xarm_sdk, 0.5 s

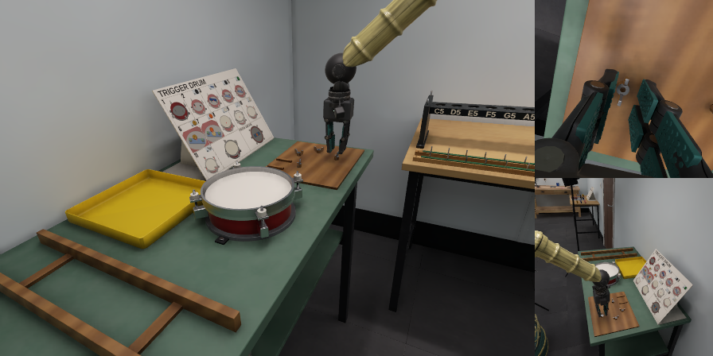R 729 -472 47, 1 0 -100, 100 -1 1, 24. Base. Camera 491 482 417, 41 -80 -44, -90 -43 -6
arm.set_servo_cartesian([729.3, -471.9, 47.4, 179.5, -0.2, 89.4])
arm.set_gripper_position(184)
base.move(0.0, 0.0, 0.0)

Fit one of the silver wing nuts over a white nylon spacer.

arm.set_servo_cartesian([728.8, -471.4, 18.4, 179.5, -0.2, 89.4])
